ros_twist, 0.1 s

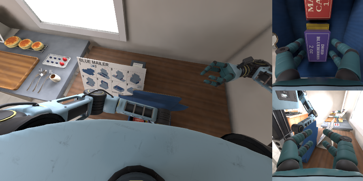R 399 -292 1121, -23 97 -4, 97 23 0, 26, tips 19 -21 131, 19 21 131, -19 21 131, -19 -21 131. L 200 -105 833, 0 0 -100, 100 -8 0, 66, tips 18 41 131, 19 -41 131, -19 -41 131, -19 41 131. Base. Head 6 66. Camera 112 3 1519, 40 5 -91, 11 -99 0

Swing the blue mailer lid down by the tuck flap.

right_twist: {linear: {x: 0.000, y: 0.000, z: 0.000}, angular: {x: 0.00, y: 0.00, z: 0.00}}
right_gripper: {position: 0.026}
right_thumb: {thumb_x: 0.000, thumb_y: 0.000, thumb_z: 0.000}
right_index: {index_x: 0.000, index_y: 0.000, index_z: 0.000}
right_middle: {middle_x: 0.000, middle_y: 0.000, middle_z: 0.000}
right_ring: {ring_x: 0.000, ring_y: 0.000, ring_z: 0.000}
left_twist: {linear: {x: -0.003, y: 0.004, z: 0.102}, angular: {x: 0.00, y: 0.00, z: 0.00}}
left_gripper: {position: 0.051}
left_thumb: {thumb_x: 0.000, thumb_y: -0.063, thumb_z: 0.000}
left_index: {index_x: 0.000, index_y: 0.061, index_z: 0.000}
left_middle: {middle_x: 0.000, middle_y: 0.060, middle_z: 0.000}
left_ring: {ring_x: 0.000, ring_y: -0.062, ring_z: 0.000}
cmd_vel: {linear: {x: 0.000, y: 0.000}, angular: {z: 0.00}}
head: {pan: 0.00, tilt: 0.00}
